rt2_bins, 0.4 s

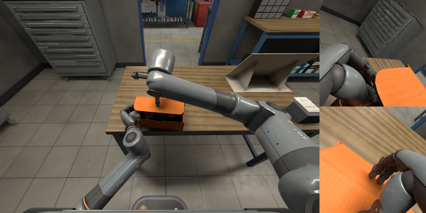R 530 4 988, -20 3 -98, 97 -12 -20, 62, tips 17 7 123, 27 86 125, 6 86 125, -16 86 121. L 538 123 919, 90 -34 -27, -33 -94 9, 4, tips 17 -34 124, 24 -53 125, 6 -54 124, -14 -59 120. Base. Head 0 49. Camera 129 0 1391, 66 0 -75, 0 -100 0

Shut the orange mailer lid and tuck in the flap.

0 128 128 128 128 128 128 92 127 129 129 128 128 128 128 128 128 128 128 128 104 141 131 133 126 120 199 128 133 127 129 120 128 128 121 129 128 124 129 128 128 128 128 128
